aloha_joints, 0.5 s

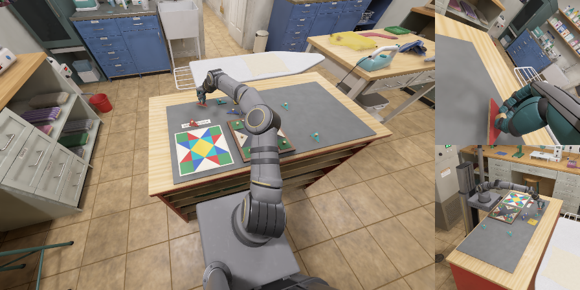R joints 24 59 52 56 -38 43 -8, 688 55 45, 3 1 -100, 92 39 3, 8, tips 13 29 105, 18 50 105, 3 48 105. Torso joints 491. Base. Head -14 54. Camera 11 141 573, 56 -14 -81, -25 -97 0
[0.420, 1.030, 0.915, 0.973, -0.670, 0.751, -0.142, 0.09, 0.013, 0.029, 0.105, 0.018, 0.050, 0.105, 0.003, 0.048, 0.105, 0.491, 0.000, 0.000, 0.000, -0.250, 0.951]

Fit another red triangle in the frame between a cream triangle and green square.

[0.519, 0.712, 0.808, 1.344, -0.666, 0.633, 0.236, 0.00, 0.013, 0.031, 0.105, 0.018, 0.048, 0.105, 0.003, 0.047, 0.105, 0.491, 0.000, 0.000, 0.000, -0.250, 0.950]
